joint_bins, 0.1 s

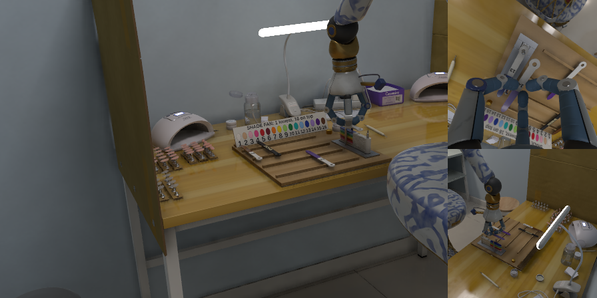R joints -18 28 -5 113 -3 39 -80, 472 80 82, 1 -7 -100, -9 99 -7, 13, tips 0 -15 133, 12 8 132, -12 8 132. Torso joints 473. Base. Camera -647 690 477, 92 -22 -33, -26 -96 -8

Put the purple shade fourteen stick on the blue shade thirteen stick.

129 128 128 129 128 128 127 0 128 128 128 128 128 128 128 128 128 128 128 128 128
